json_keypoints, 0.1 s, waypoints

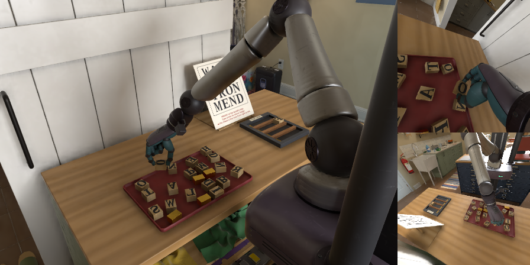R 569 111 68, 0 -1 -100, 65 76 0, 18, tips 15 24 124, 15 70 125, 6 44 63, -10 41 57, -22 41 52. Base. Camera -162 501 636, 70 -52 -49, -62 -79 -3
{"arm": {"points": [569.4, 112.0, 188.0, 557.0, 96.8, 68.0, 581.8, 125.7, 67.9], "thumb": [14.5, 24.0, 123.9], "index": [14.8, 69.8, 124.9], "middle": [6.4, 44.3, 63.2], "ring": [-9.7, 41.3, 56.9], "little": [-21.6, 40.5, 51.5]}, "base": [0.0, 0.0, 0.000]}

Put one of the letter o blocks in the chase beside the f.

{"arm": {"points": [568.4, 75.3, 203.7, 560.4, 66.8, 83.7, 576.6, 83.5, 83.6], "thumb": [16.2, 37.0, 120.9], "index": [16.6, 57.6, 122.1], "middle": [6.4, 44.7, 62.8], "ring": [-9.8, 41.4, 56.8], "little": [-21.0, 39.9, 52.0]}, "base": [-0.1, -0.2, 0.000]}
